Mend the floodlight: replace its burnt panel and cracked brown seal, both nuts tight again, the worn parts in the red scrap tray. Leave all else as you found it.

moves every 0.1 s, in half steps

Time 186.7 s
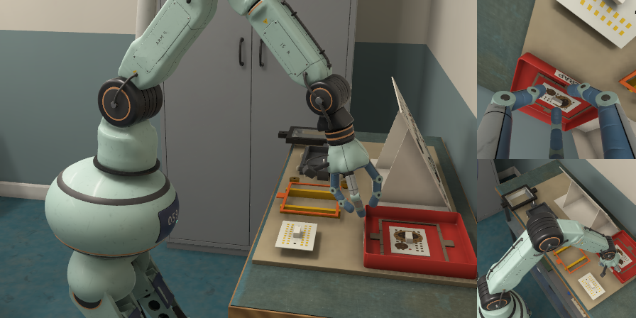C520 R562629533530595489520505598038t500473647i524513647m476513646e487510569

R398506495506502525500
R398510495513502538500
R409510495516500538500
R424508495514500531500
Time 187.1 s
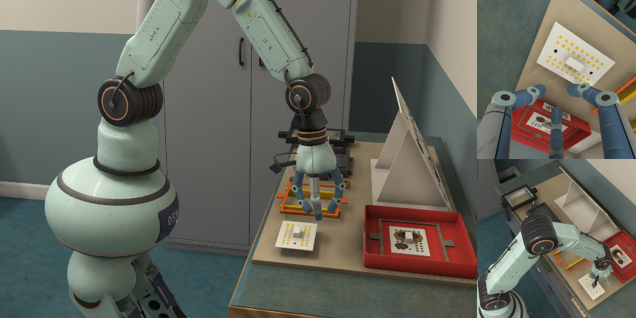C520 R541631532510599496519502598038t500473647i524513647m476513646e482507568

R442506496509500520500
R463502497504500510500
R482500499
hold
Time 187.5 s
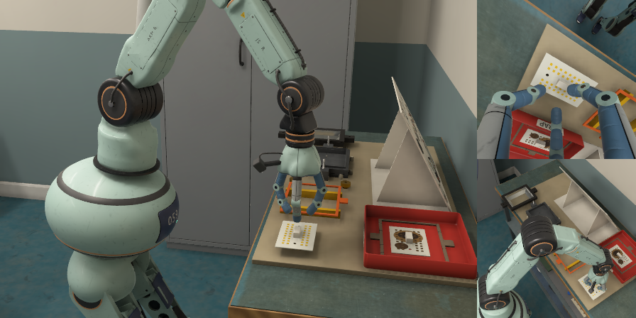C520 R531631532501600500520500598038t500473647i524513647m476513646e480506566

hold
hold
R501514504
R501528507500500503500
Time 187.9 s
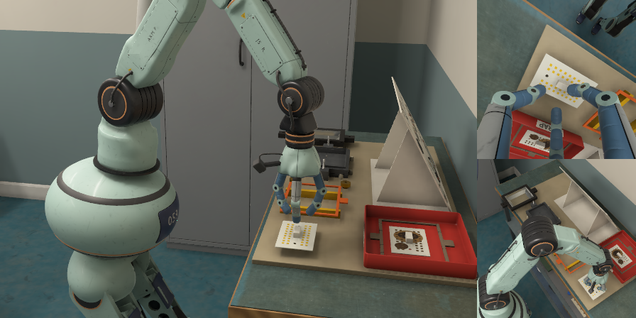C520 R531632532501600500520500598038t500473647i524513647m476513646e481507566

R500544506
R500554503
R500546503
R500532500
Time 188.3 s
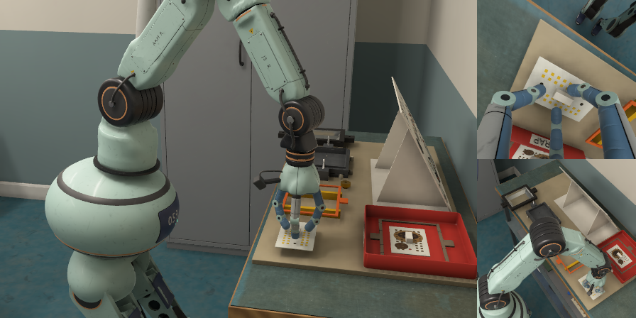C520 R531642533499600500520500598038t500473647i524513647m476513646e486511563

R500514500
R500504500
hold
Rt500505500i496498500m504498500
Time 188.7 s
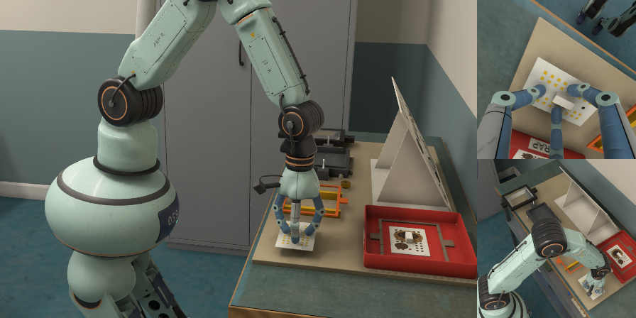C520 R531644533500600500520500598038t500473647i523513646m477513646e487512563

hold
Rt500505500i496498500m504498500
Rt500501500i496498500m504498500
Rt500499500i496498500m504498500
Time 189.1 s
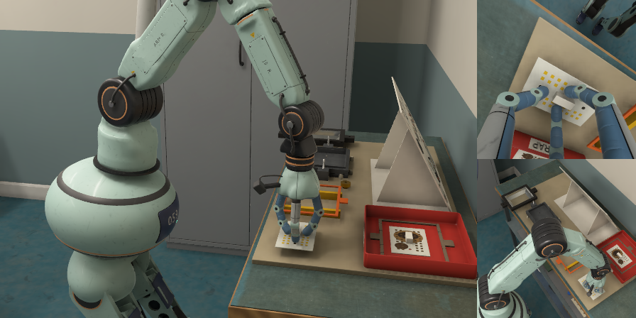C520 R531644533500600500520500598027t500478647i519511646m481511646e487512563

Ri496498500m504498500
Ri496498500m504498500
Ri496498500m504498500
Ri496498500m504498500
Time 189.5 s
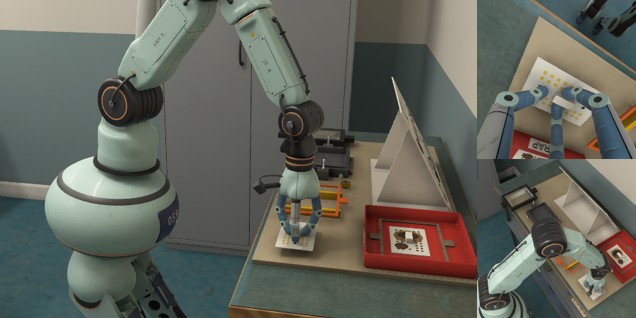C520 R531644533500600500520500598021t500477647i514508646m486508647e487512563

Ri496498500m504498500
Rt500502499i498499499m502499499
Rt500507497i492495495m508495495
Rt500512496i486492492m514492492
Rt500511495i485492491m515492491
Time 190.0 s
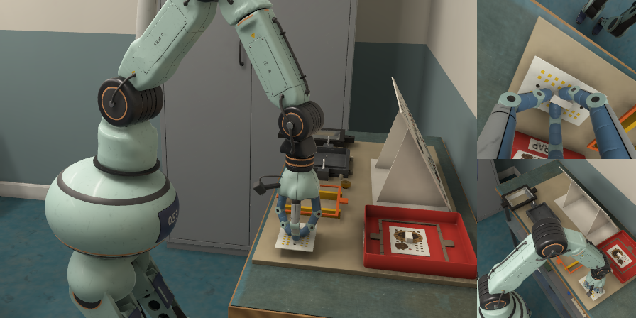C520 R531644533500600500520500598012t500485644i513504645m488504645e487512563

Rt500507497
hold
Rt500504498
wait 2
R500484500
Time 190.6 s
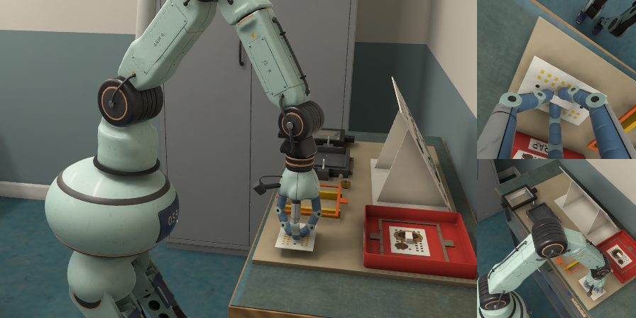C520 R531644533500600500520500598011t500485643i513504645m488504645e487512563

R500464500i485496492
R500436503
R501418513m515496492
R510432544
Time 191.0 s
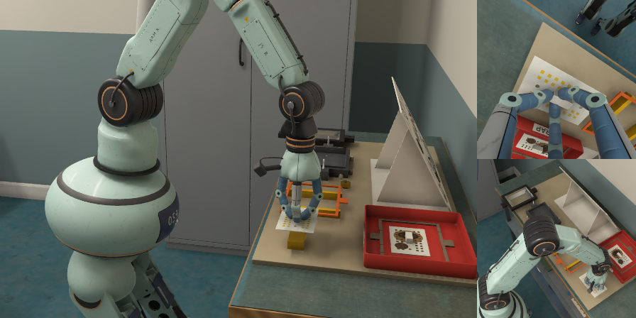C520 R532632534500600500519500598011t500485643i512504645m488504645e481506567

R520458576
R527482598
R527496603
R527500606
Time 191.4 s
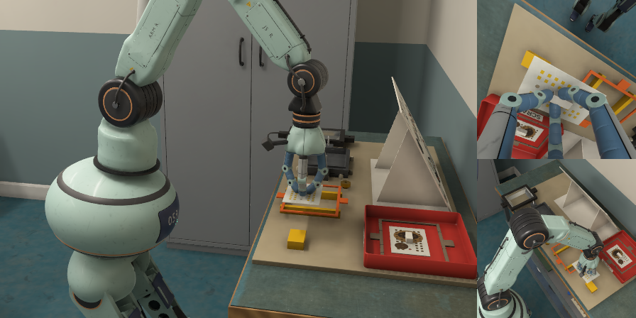C520 R537626553500600499520501598011t500485643i512504645m488504645e478503576

R527500606
R527500603
R529502605
R529500605
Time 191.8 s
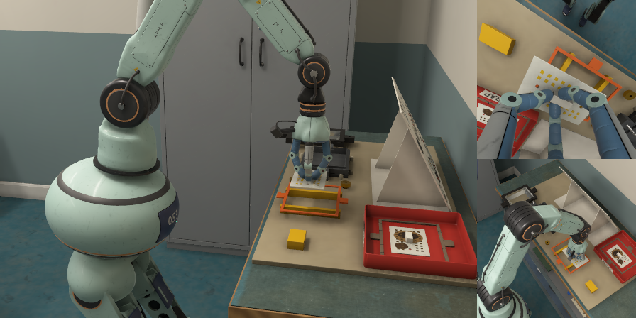C520 R543626576500600499519501598011t500485643i512504645m488504645e481503584

R529500605
R527500606
R527500603
R527500603503500500500
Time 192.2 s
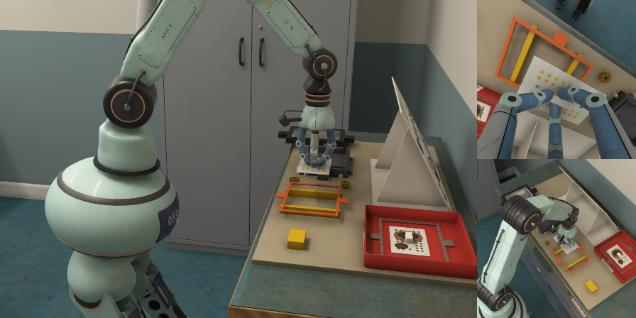C520 R549626599500600499520501598011t500485643i512504645m488504645e484505592

R527502606
R527502606
R529500605
R529500605
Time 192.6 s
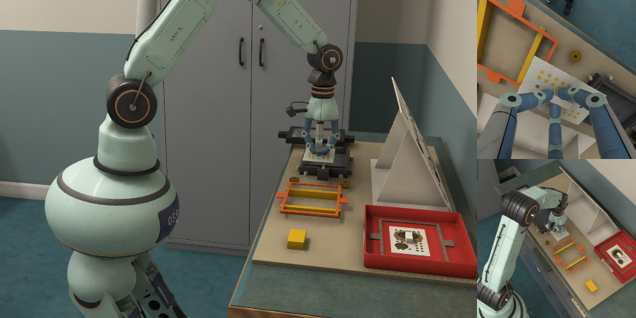C520 R555626621499600499520501598011t500486643i512504645m488504645e490509601

R527500603
R526500602
R527500606i484496492m516497492
R527502603
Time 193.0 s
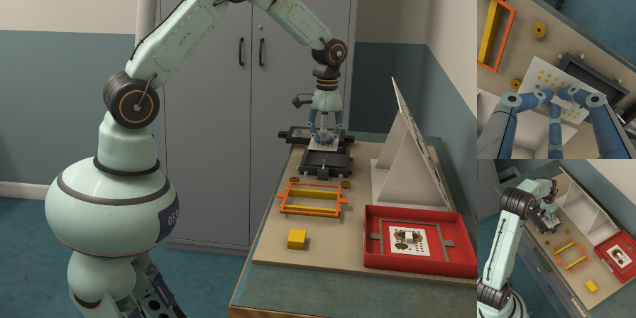C520 R561626644499600499520501598011t500486643i512504645m488504645e495516612

R527510598
R517544565
R507574527i484497492
R503570506
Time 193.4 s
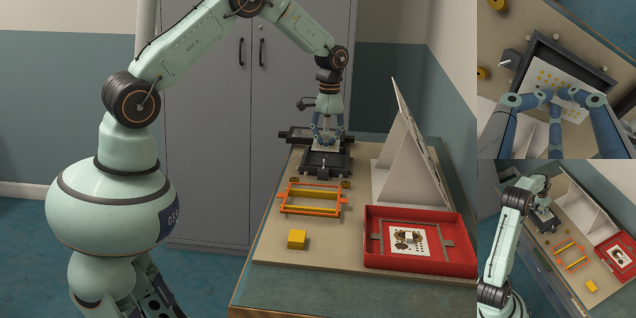C520 R564635659499600499520501598011t500486643i513504645m488504645e501526621

R501546499
R500522500
hold
hold
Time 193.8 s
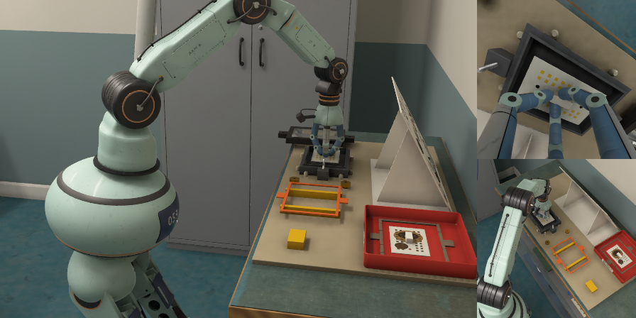C520 R565642659500600500520500598011t500486643i512504645m488504645e503529622

R499500499
R500502500
R501506501504502499500
R501512501508502497500
R501516501
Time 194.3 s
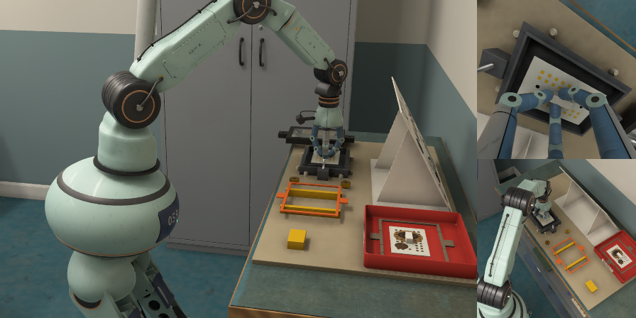C520 R565643659501600503520497598011t500486643i512504645m488504645e504529622

R501520501503500497500
R500520500501500499500
R499514499
R500508500
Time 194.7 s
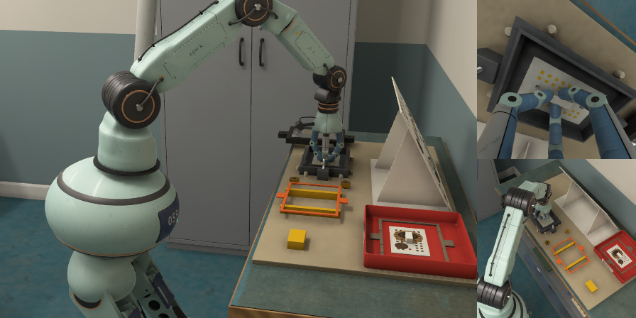C520 R565647659502600504520496598011t500486643i512504645m488504645e505530622

Rt500503499
hold
hold
Rt500502499i492499496m508498496
Rt500500499i499500500m501500500
Rt500498500i502501500m498501500
Rt500497500i502501500m498502500
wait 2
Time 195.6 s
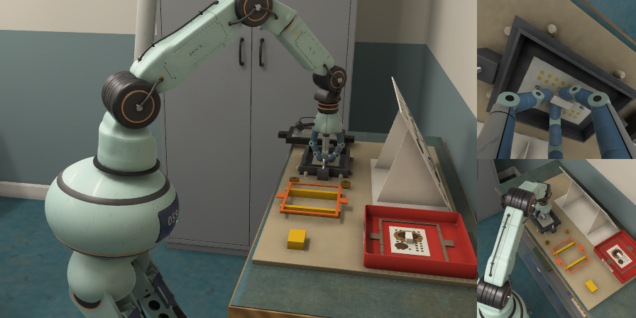C520 R565647659502600504520496598015t500483643i514505644m486505644e505530622

R500496500i501501501m499501501
R500480500i501502501
R500460500t500485502i514510501m485510501
R499444499t500472503i524516501m476516501
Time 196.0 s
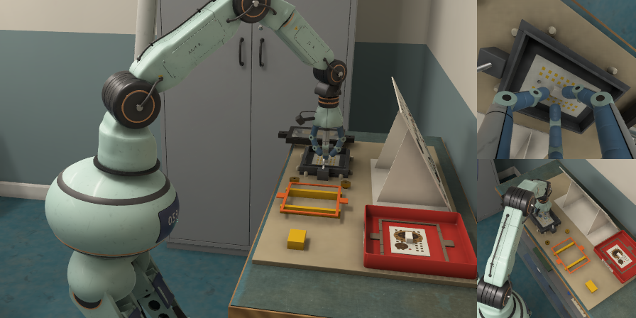C520 R565641659502600504520496598033t500474645i521510645m479510646e503528621

R497442494501498499500t500462503i532520501m468521501
R496442484501498496500t500460502i534521501m466521501
R493452470504496490500t500464500i535521500m465521500
R490468453506494486500t500465492i534520492m466520492
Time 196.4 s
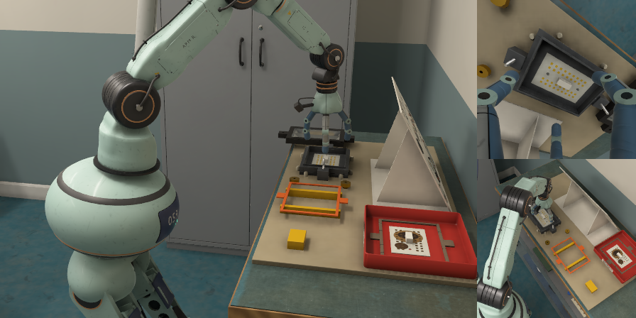C520 R564630655507600507518492598132t500425647i564536648m436537648e497520617

R487480442507494482500t500466484i531518486m470518486
R486484438506496477500t500478487i520512487m480512487
R486486438506496475500t500490494
R486486438504494476500t500497497m496502496
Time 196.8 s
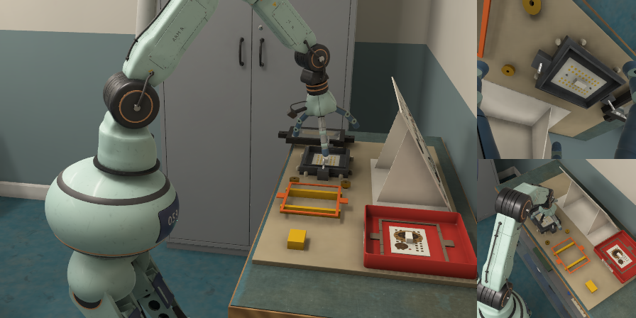C520 R561626641524596512512485598142t500398634i588551634m412551634e488509607

R486486438503494477500t500500499
R486488438500494480500
R486494438496494484500
R489498438493494490500
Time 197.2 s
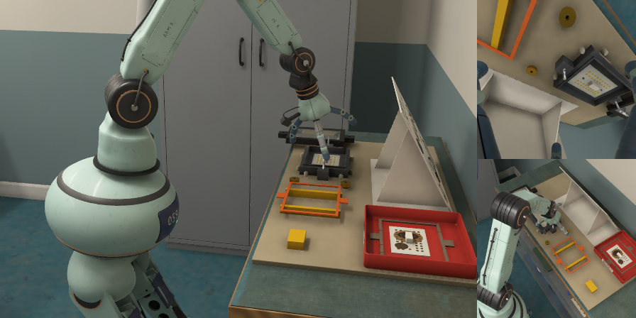C520 R558624628536592513505484599142t500398633i589551633m412551634e480503600

R489500438492494494500
R489502438492494497500
R489502438492494500500
R489504438490494501500
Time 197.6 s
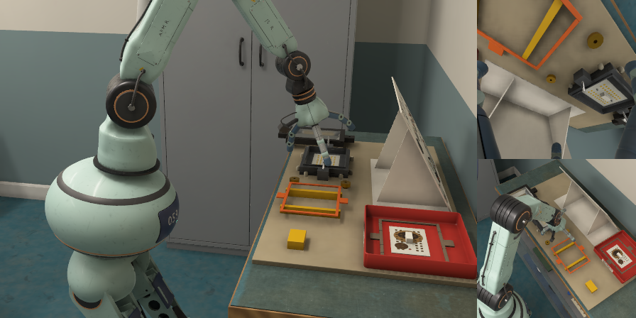C520 R556624615537592509500490599142t500398633i589551633m412551634e477501595

R489506438490494504500
R489508438489494509500
R490510439489494514500
R490514439490494518500
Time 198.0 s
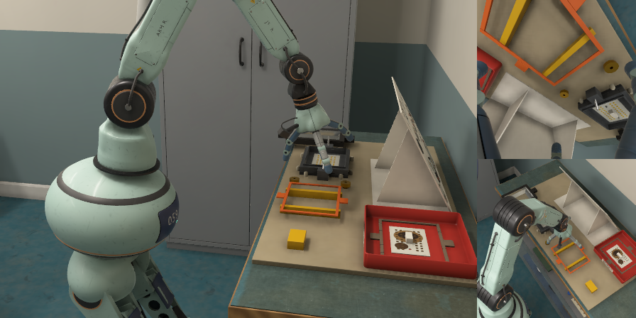C520 R553627601529596504495497600142t500398633i589551633m412551634e477501592

R491516441493494521500
R493518442493494524500
R491518441493494524500
R491518441494494523500
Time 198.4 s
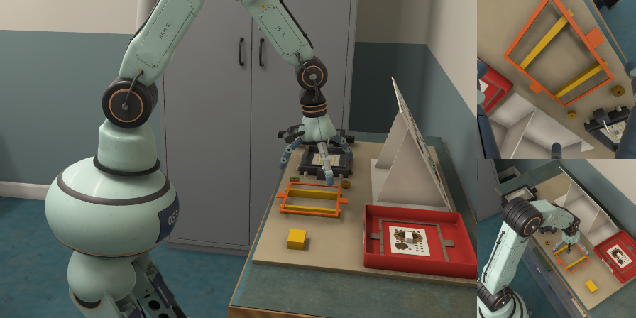C520 R551630588512599501490500600142t500398633i589551633m412551634e483504588

R491516441497496520500
R490516439499496518500
R490510445499496513500
R491506455499498507500
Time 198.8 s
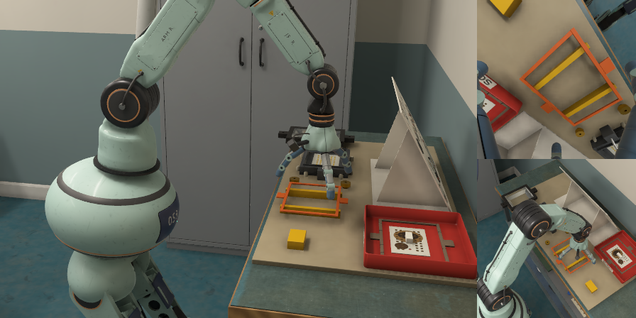C520 R548633576501600501487499599142t500398633i589551633m412551634e488507583

R494502472
R497502489
hold
hold
hold
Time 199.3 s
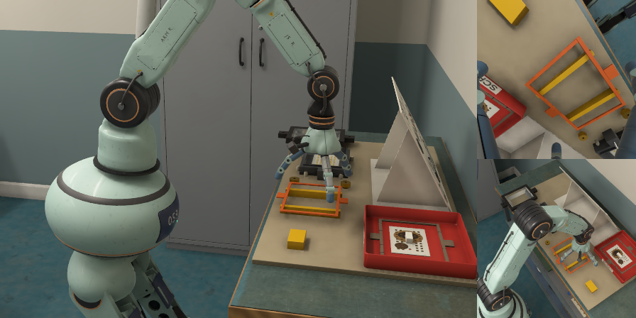C520 R548633573500600500487500599142t500398633i589551633m412551634e488508582

R499516504500498500500
R497532506
R499552504
R499562501
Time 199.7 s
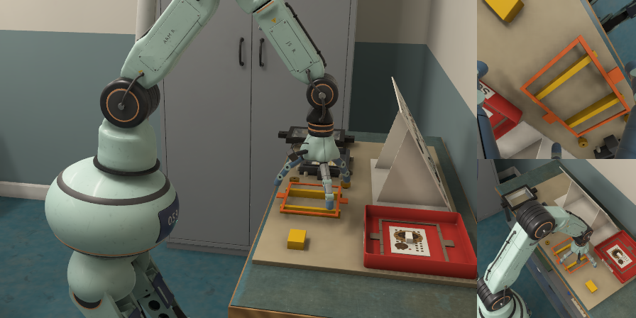C520 R547640574500600500486500599142t500398633i589551633m412551634e492511582

R499554501
R500534500
R500516500
hold
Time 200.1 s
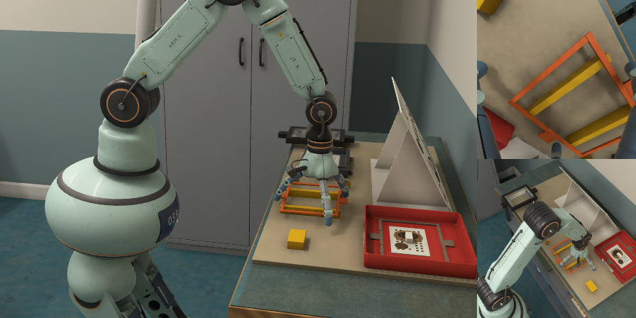C520 R547648574500600500486500599142t500398633i589551633m412551634e497515581

hold
Rt500505504i495497504m505497504
hold
Rt500505504
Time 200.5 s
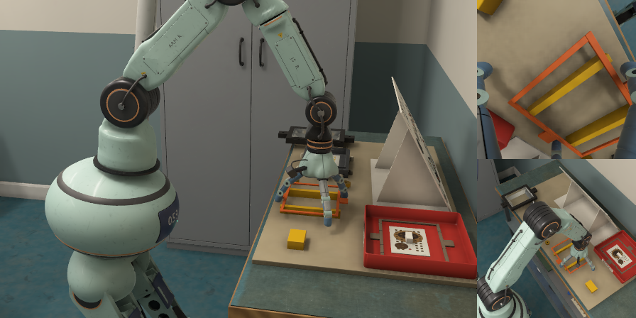C520 R547648574500600500486500599142t500402636i585549636m416548637e497515581

Rt500504503i495497504m504498503
Rt500504503i495497504m504498503
Rt500504503m504498503
Rt500504503i500501500m499500500
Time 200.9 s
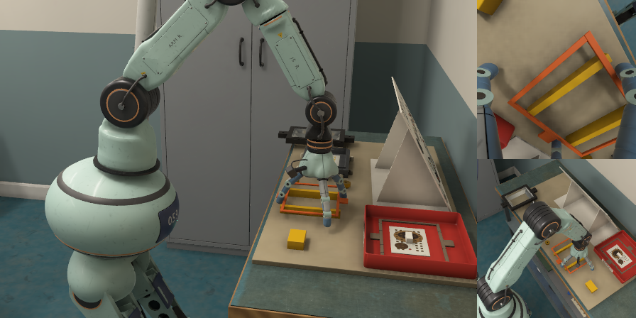C520 R547648574500600500486500599142t500407640i582547639m418547639e497515581

R500502500t500504503i500501499
Rt500504502
Rt500504503
Rt500504502i501500500
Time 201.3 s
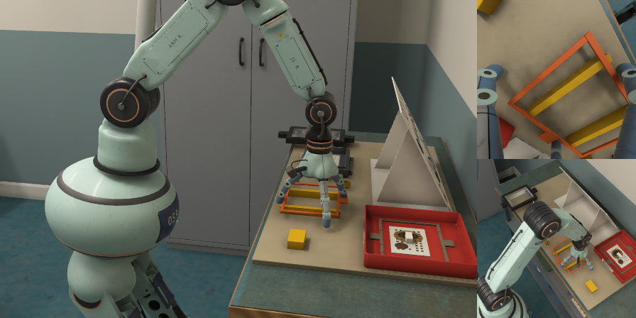C520 R547648574500600500486500599142t500412643i582548638m417547639e497515581

Rt500503502i501500500
Rt500503502
Rt500501501
Rt500502501
Rt500502501
hold
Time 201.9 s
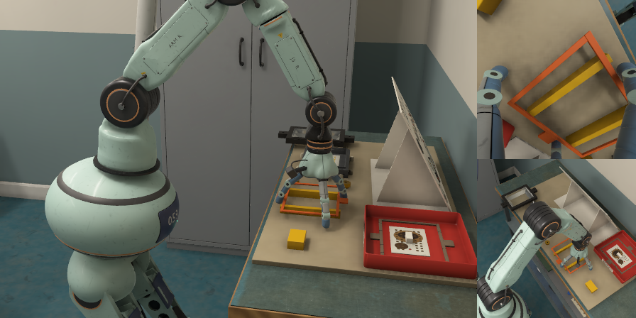C520 R547649574500600500486500599142t500416646i583548638m417547639e497515581

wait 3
Rt500496497i498499501m503499501
Rt500500499i494497504m507497504
Rt500501501i495497504m505498504
Rt500501501i500501500m499501500
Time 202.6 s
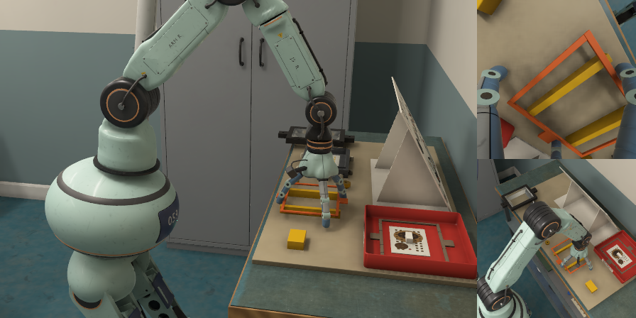C520 R547648574500600500486500599142t500416645i582547639m419546640e497515581

Ri500501499m499501499
Rt500501500
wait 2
Ri501500500
hold
Rt500498499
Ri495498503m505497503
Rt500503501i491495505m510495506
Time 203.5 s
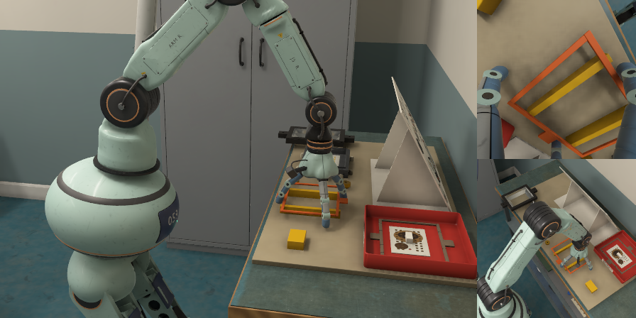C520 R547649574500600500486500599142t500416645i582547639m418547639e497515581

Rt500507502i488493506m513493506
Rt500506502
Rm511495505
Ri489497505
